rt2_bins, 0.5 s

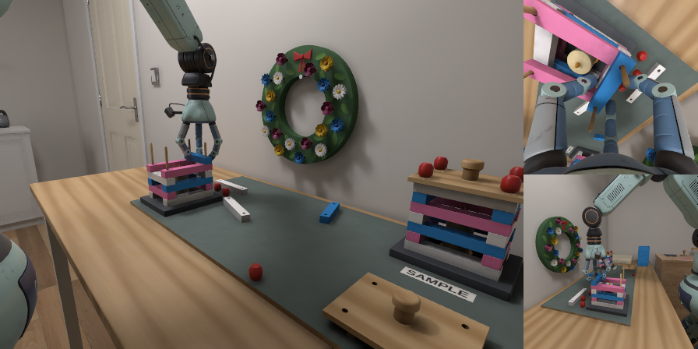R 469 161 129, -3 -1 -100, 100 1 -3, 44, tips 0 -31 147, 25 15 146, -25 15 146. Base. Camera 53 -525 283, 67 70 -25, 73 -69 1

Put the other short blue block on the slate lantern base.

0 130 124 158 128 128 114 173 128 128 128 128 128 128 128 128 128 128 128 128
